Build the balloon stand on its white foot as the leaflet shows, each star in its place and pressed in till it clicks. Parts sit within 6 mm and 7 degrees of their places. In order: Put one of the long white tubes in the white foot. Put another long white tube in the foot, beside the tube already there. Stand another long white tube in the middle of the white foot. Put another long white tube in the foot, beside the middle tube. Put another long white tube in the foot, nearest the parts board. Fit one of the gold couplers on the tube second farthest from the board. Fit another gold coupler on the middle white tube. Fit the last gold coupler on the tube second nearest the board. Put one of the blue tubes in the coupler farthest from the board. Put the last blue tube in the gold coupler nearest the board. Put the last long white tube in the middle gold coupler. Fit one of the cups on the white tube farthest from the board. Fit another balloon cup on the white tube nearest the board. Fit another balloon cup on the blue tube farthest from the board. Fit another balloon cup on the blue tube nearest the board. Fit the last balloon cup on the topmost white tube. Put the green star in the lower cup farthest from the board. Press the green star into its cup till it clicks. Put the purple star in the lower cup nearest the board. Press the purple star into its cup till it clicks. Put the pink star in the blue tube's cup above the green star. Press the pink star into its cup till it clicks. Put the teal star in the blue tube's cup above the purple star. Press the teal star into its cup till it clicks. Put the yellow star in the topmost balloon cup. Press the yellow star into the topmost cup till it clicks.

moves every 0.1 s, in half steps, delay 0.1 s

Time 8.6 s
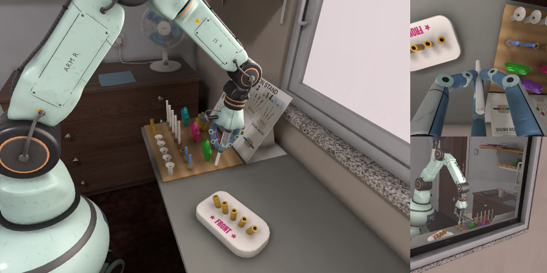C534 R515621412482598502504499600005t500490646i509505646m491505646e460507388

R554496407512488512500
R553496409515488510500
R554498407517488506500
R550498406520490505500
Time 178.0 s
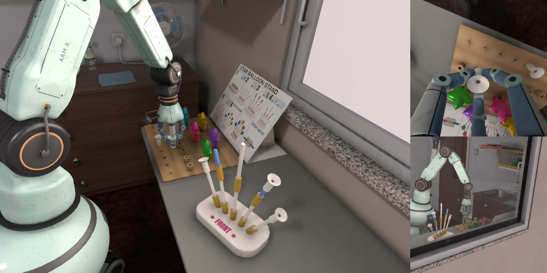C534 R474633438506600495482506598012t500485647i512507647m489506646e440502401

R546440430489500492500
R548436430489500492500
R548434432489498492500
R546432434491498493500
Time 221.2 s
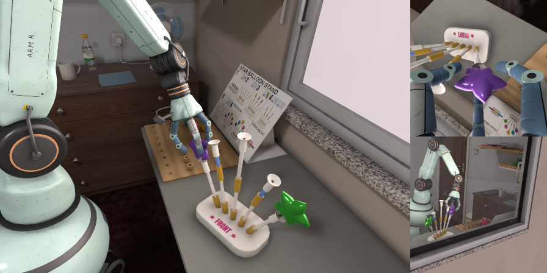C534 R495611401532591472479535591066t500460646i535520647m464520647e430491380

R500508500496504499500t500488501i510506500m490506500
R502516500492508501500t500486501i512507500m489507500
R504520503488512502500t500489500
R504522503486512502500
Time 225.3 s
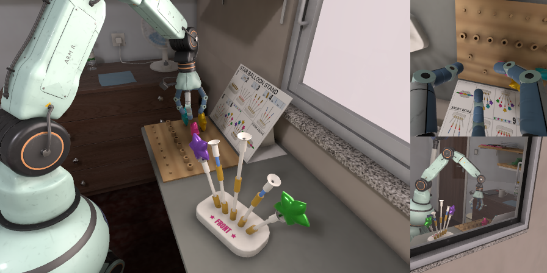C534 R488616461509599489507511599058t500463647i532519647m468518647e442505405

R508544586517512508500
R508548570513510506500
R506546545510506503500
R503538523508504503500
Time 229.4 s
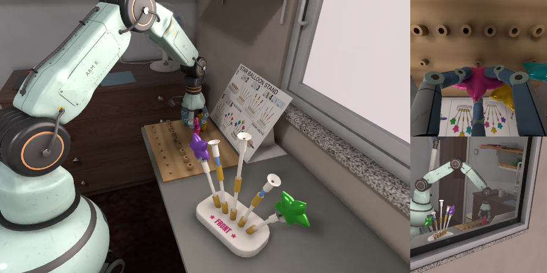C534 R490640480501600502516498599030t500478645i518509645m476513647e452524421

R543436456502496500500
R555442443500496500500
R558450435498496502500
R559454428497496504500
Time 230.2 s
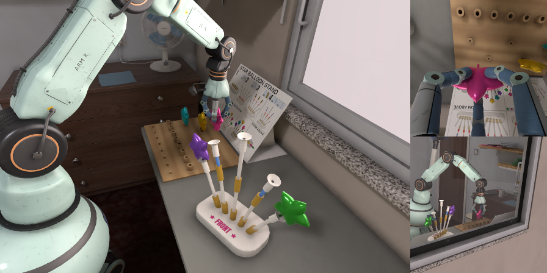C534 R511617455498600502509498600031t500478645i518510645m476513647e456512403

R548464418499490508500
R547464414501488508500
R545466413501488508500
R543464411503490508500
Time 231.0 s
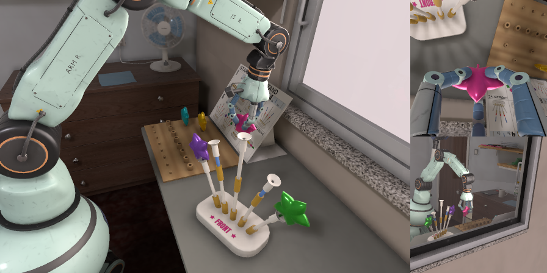C534 R531601417486599504493495600031t500478645i518510646m476513647e463508386

R530466405509490505500
R528464405509490505500i489501496m517492492
R526466405508492503500
R522466402508492501500t499504499
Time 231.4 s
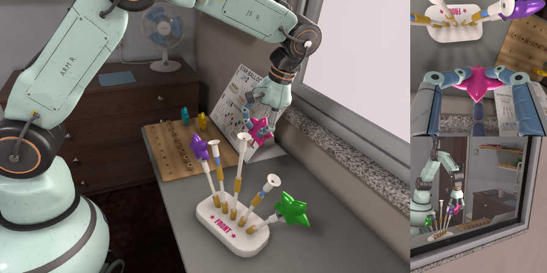C534 R538592394481598510485487598031t500478645i518511645m476514647e467508374

R518468402510492501500
R516470403510494501500
R514472403508498499500
R507474406506500499500
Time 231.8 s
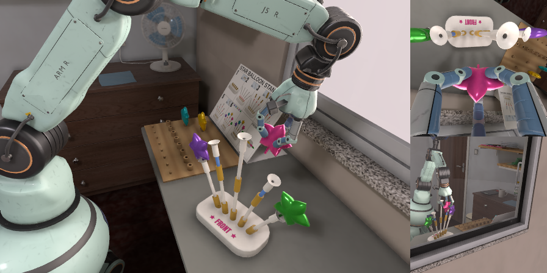C534 R542586375480597516480480596031t500478645i518511645m476514646e469508367

R503478408506500499500
R499490423506502501500
R496502443
R494514469502500502500
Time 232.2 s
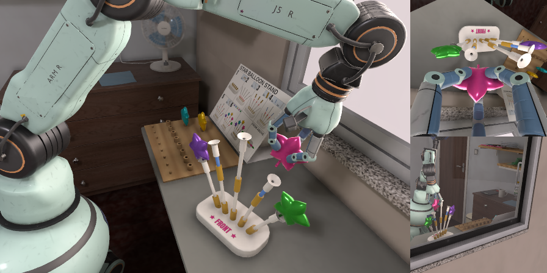C534 R542581356481596521481475595031t500478645i518511645m476514646e470508358

R492520487501500504500
R494516497501500504500
hold
hold
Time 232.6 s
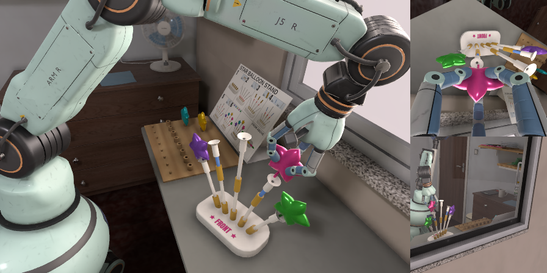C534 R541584351478595523482473595031t500478645i518511645m476514646e471509355

R500500500t499504499i490500497m518492492
hold
R500504498501502496500
R499508496503502494500
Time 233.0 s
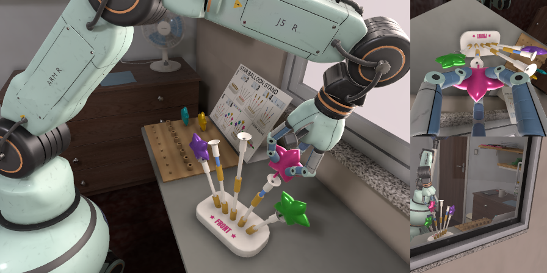C534 R541585351479595523482473595031t500478646i518511646m476514646e471510355

R497508495503502494500
R496510497503502494500
R498510502
R500508502
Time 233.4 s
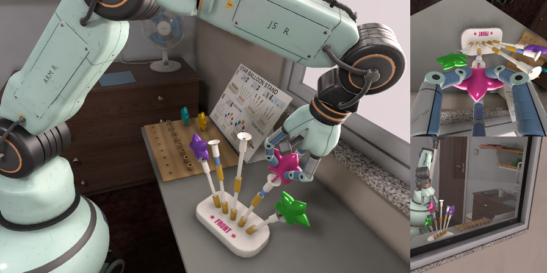C534 R541587351483595525482472594031t500479646i518511646m476514646e469508355

R500508502
R498508502
R495508503
R497508504
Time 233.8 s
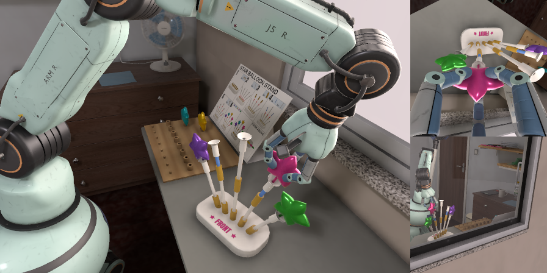C534 R540589351483595525482472594031t500479646i518511646m476514646e469508355

R500506502
hold
hold
hold
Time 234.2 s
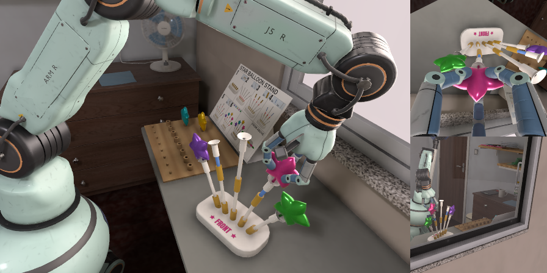C534 R540589352483595525482472594031t500479646i518511646m476514646e469508356

R498504500
R498506502t499503498i492499497m514494494
Rt500501499i497500499m505498498
Rt500499500i501501500m499500500
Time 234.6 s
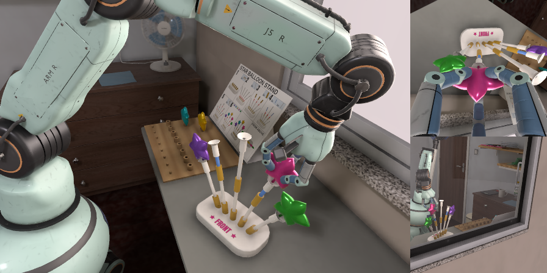C534 R540590352483595525482472594031t500478645i518511646m476514646e469508356

R500502500t500497500i503502500m497501500
Rt500495501i504503500m496502500
Rt500481501i517510501m487508500
Rt500483501i515508501m489507500
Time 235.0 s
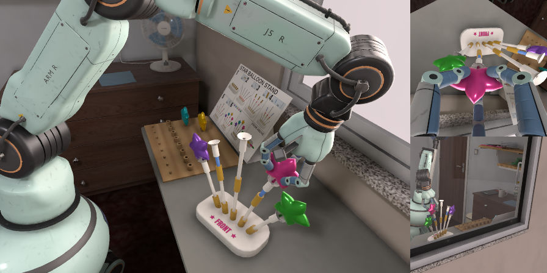C534 R540590352483595525482472594040t500474646i522513646m472516647e469508356

Rt500489500m495503500
hold
hold
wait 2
R500508500497498504500t500488500i510506500m490506500
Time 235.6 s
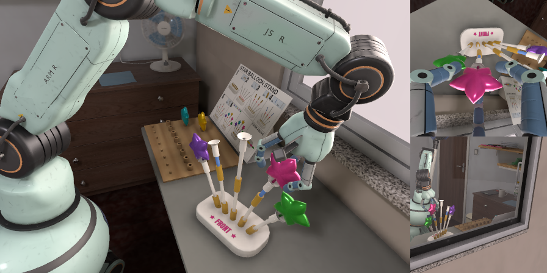C534 R540590352483595525482472594066t500460646i535520647m464520647e469508356

R502516502493496509500t500486500i512507500m489507500
R504520503490494511500t500489500
R502520502490494511500
R495530505493496509500
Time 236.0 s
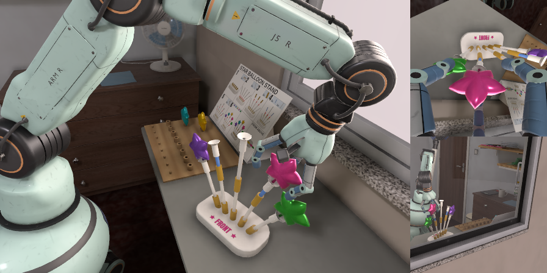C534 R540594352476595520481476595090t500446646i546526647m454527647e473511357

R495536507m499500500
R493536507
R493526507
R495516505
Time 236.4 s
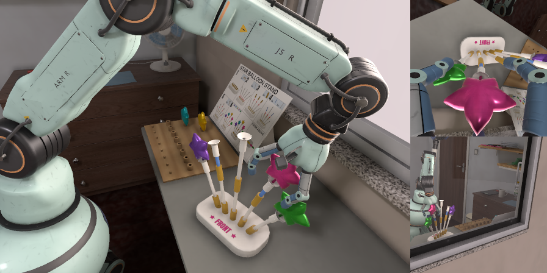C534 R539600353473595517480477595092t500446646i547527647m453527647e475513357

R497510504
R500508502
R500506500
R498506500
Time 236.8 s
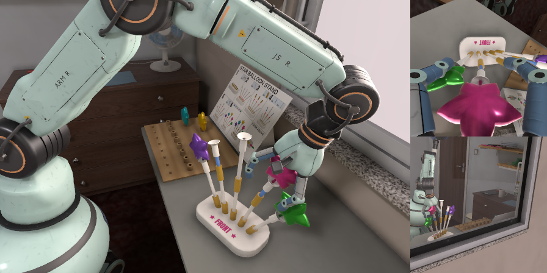C534 R538603354474595517480477595092t500446646i547527647m453527647e475513358

R498506502
hold
hold
hold
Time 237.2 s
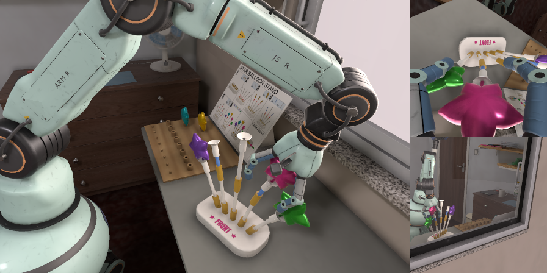C534 R538604354474595517480477595092t500446646i547527647m453527647e475513358

R495502503
R493500505
R489498508
R484498512
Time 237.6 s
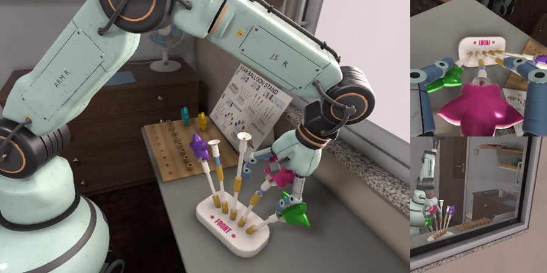C534 R537603355474595517480477595092t500446646i547527647m453527647e474512358

R482498514
R482498514
R486500512
R488504510
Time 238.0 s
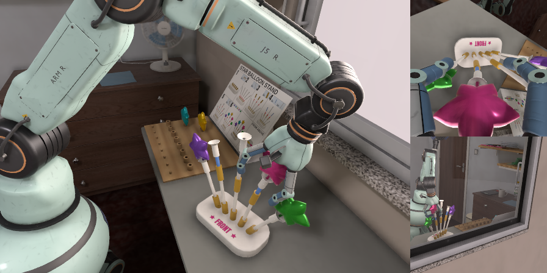C534 R534602357474595517480477595092t500446646i547527647m453527647e471510360

R493510507
R495514505
R497518504
R497520504
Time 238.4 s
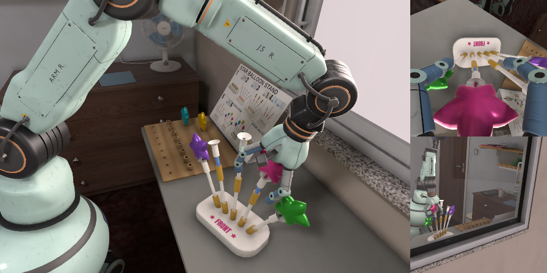C534 R533602358474595517480477595092t500446646i547527647m453527647e470508361

hold
R495518505
hold
hold
hold
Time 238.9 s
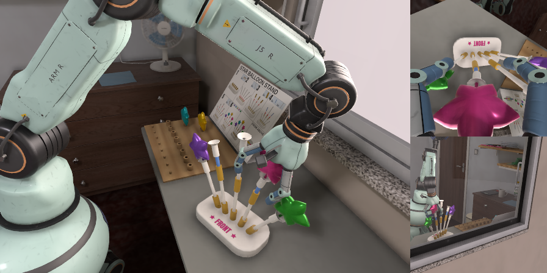C534 R533603358475595517480477595092t500446646i547527647m453527647e470508361

hold
hold
R497510504
R500502502
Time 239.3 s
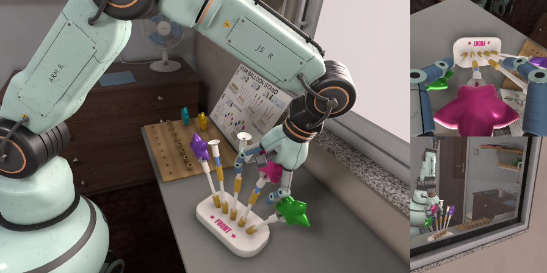C534 R533603358475595517480477595092t500446646i547527647m453527647e470508361

R505502497
R512504490
R518506484
R520506485
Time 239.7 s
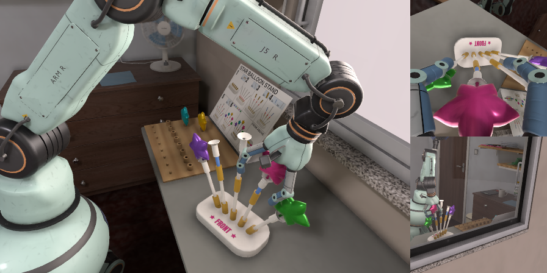C534 R534602357474595517480477595092t500446646i547527647m453527647e471509360

R518502484
R516494486
R514478488
R512460490
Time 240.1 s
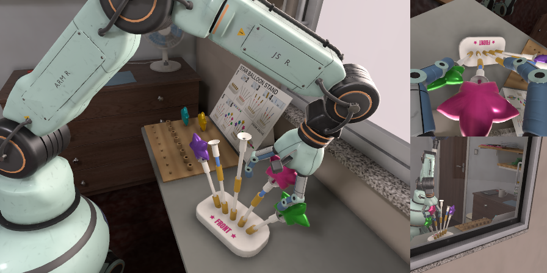C534 R538602354473595517480477595092t500446646i547527647m453527647e474512358

R512444488502502498500
R514434484505502495500
R515430482507504493500
R515432482507504493500
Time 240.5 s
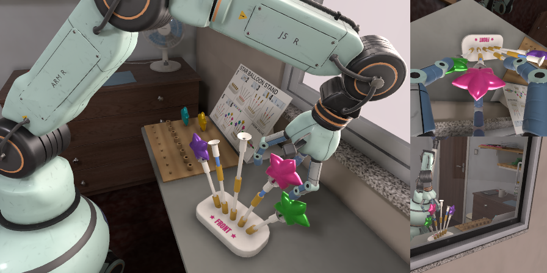C534 R541589351476595520481476595092t500446646i547527647m453527647e473511356

R514436486505502495500
R511444492503502496500t500506500i495497500m505497500
R505456507499500496500t500512500i490494500m510494500
R496466528497500495500t500512500i490494500m510494500
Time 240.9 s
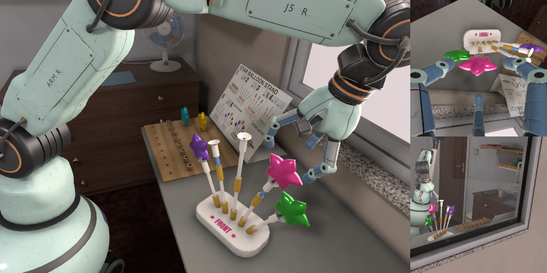C534 R544576348481595523482474595086t500449646i545525647m456525647e472510354

R486476555496500499500t500511500i490494500m510494500
R477484578496498501500t500503499i495498499m505497499
R471496591493498505500t500503500i496498500m504498500
R466502598493498505500t500503500i496498499m504498499
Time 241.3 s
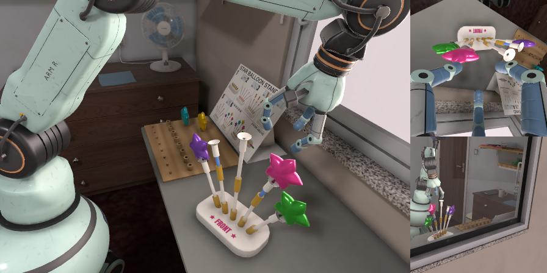C534 R540571364480596518481478596062t500460646i534520646m466519646e466505362

R466508600493500505500t500508499i491495498m509495498
R464512600491500505500t500501500i498499500m503499500
R464516600491502505500i502501501m498501501
R464518598491502505500
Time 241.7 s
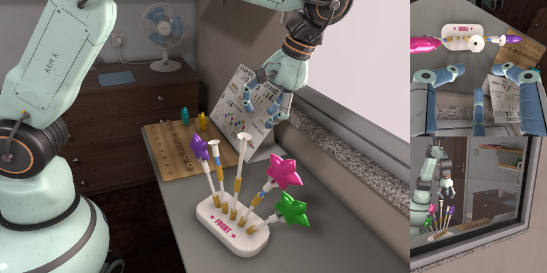C534 R533573383477597513481483597052t500465646i529517646m471517646e461502369

R462520598491502505500
R462522598490504501500
R462524596490504499500
R462526598490504499500
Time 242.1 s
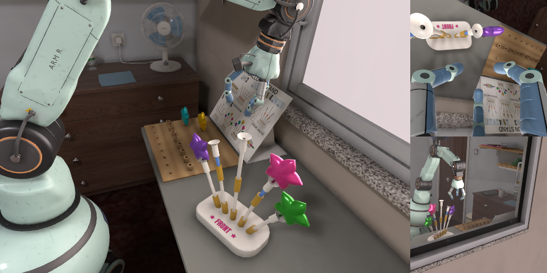C534 R523578407476597505484491598058t500463646i532518646m468518647e456501380

R462528598490506499500
R462528596492506497500
R460530595492506497500
R460532595493508495500
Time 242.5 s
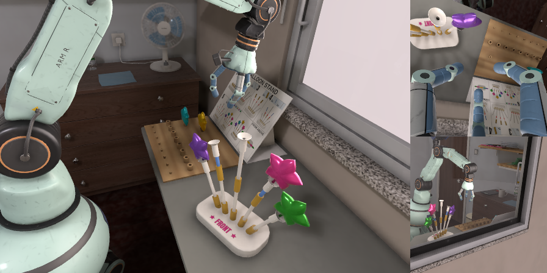C534 R516584426478598499488498599058t500463646i532518646m468518647e455503386

R461532591493508493500
R461532593495508493500
R461534591495508493500
R461536593497508492500
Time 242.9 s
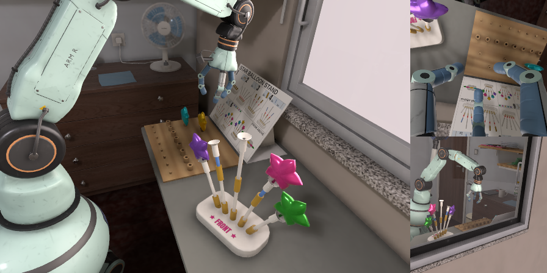C534 R507591446482598495494504600058t500463646i532518646m468518647e453506396

R461538593499508492500
R461538589499510492500
R461538589499510490500
R459540591501510490500
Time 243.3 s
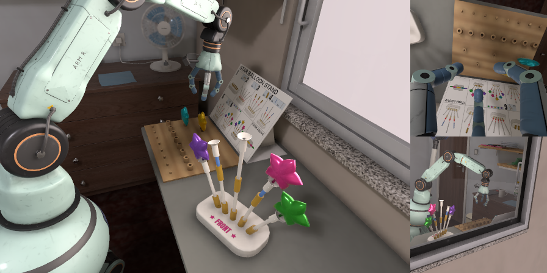C534 R498599466488599493501507600058t500463646i532518646m468518647e452511406

R461542589503510492500
R461544587503508492500
R462546585505508493500
R459548587507508493500
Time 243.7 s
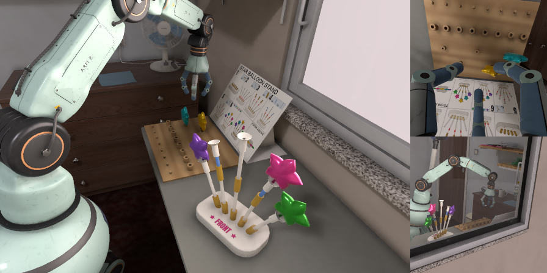C534 R489610488495600495509505599058t500463646i532518646m468518647e449521420

R462550585507508493500
R462552582507506493500
R468552572507504495500
R473550561505504497500
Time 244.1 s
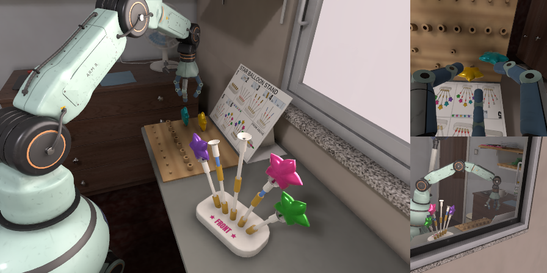C534 R481620504499600499513501599058t500463646i532518646m468518647e446530429

R482546544504504499500
R488538527502504498500
R494520511
hold
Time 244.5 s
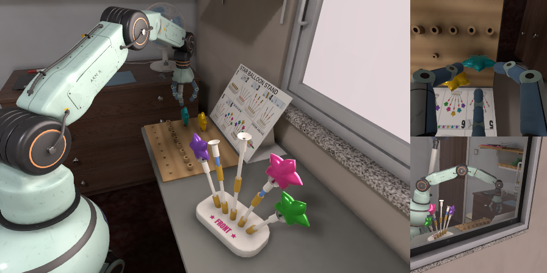C534 R477629513500600500517500599058t500463646i532518646m468518647e445540435

hold
hold
hold
R502522498
R502544498
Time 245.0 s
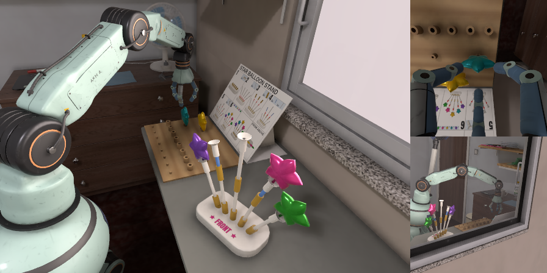C534 R477629513500600501517499599058t500463646i532518646m468518647e445540436

R500562500
R500566500
R500560500
R500542500
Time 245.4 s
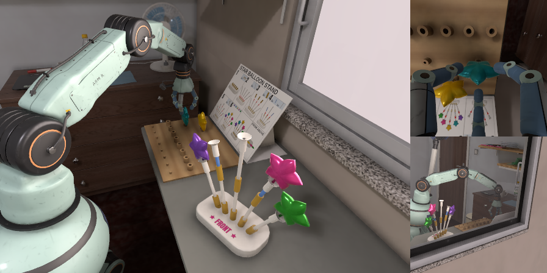C534 R477642512500600500517500599058t500463646i532518646m468518647e446548438

R500522500
hold
hold
Rt500504500i496498500m505498500
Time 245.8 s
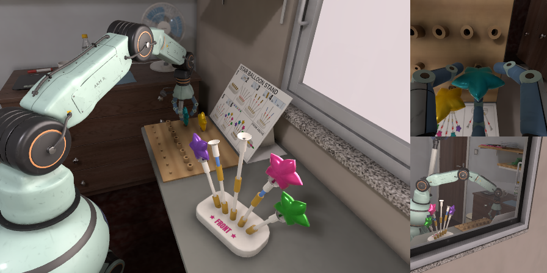C534 R477647512500600501517499599058t500463646i532518646m468518647e446549439

hold
Rt500504500i496498500m505497500
Rt500504500i496498500m504497500
Rt500504500i496498500m504497500
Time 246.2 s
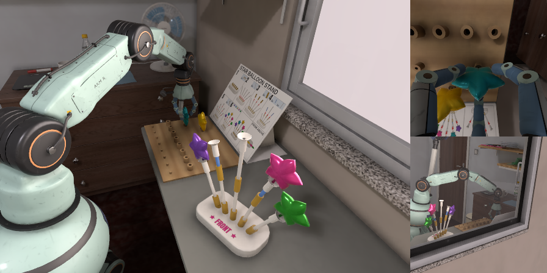C534 R477647512500600501517499599049t500467646i528516646m473516647e446549439

Rt500504500i496498500m504497500
Rt500504500i496498500m505497500
Rt500504500i496497500m505498500
Rt500499500i499499500m501500500
Rt500503499i495497498m506496497
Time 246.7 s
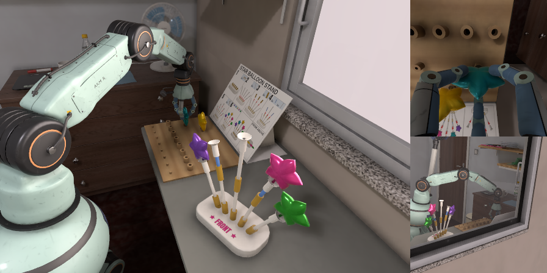C534 R478647513500600501517499599039t500472646i524514647m477513647e446549439

Rt500507498i490495496m511493495
Rt500511496i486494494m515491493
hold
Ri489496496
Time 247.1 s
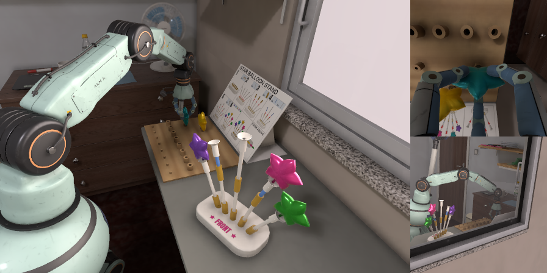C534 R478647513500600501517499599034t500475646i521511645m478513647e446549439

R500500500i490497496
hold
Ri490498496
R500498500
R500482500
R500466498
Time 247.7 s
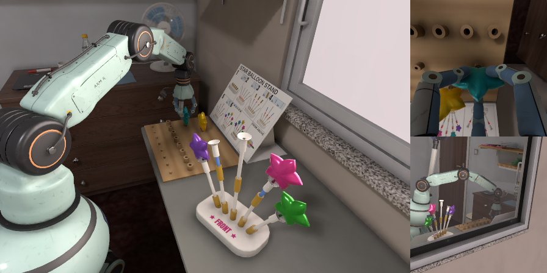C534 R478647513500600501517499599034t500475645i521511645m478513647e446549439

R501458492
R503458482i489499496m514490493
R506464460498498500500
R509466439496496499500
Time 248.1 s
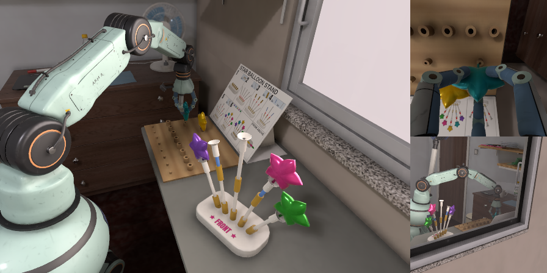C534 R478639511500600501517499599033t500475645i520511645m477512647e446543436

R513466419494494497500
R515466407492492497500
R516466403492492497500t500507498i490499497
R515464405492492497500
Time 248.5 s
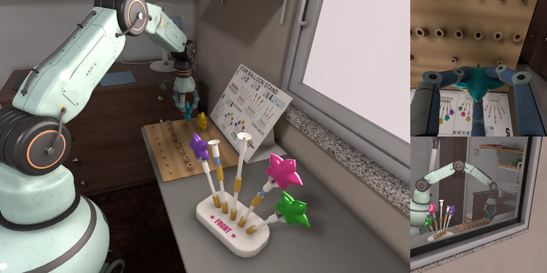C534 R481631494502600498512502599033t500475645i520511645m477512647e446527427

R515462405490492497500
R515460405490492497500
R517458406490490497500i491500498m516491493
R517456406489490494500
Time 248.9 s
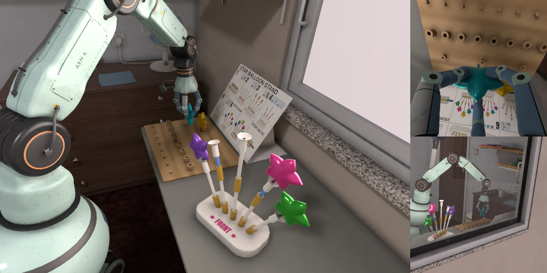C534 R484623473506600493506506600033t500475645i519512645m476512647e444513415

R515456409489490494500
R515452409489490494500
R517450409488490496500
R517448409488490496500
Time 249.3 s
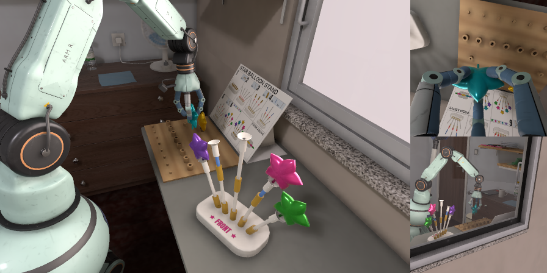C534 R488613453510599487499513599033t500476645i520512646m477513647e440503402

R517446409489490494500
R516446413491490495500
R516446413490490497500
R516444413490490497500
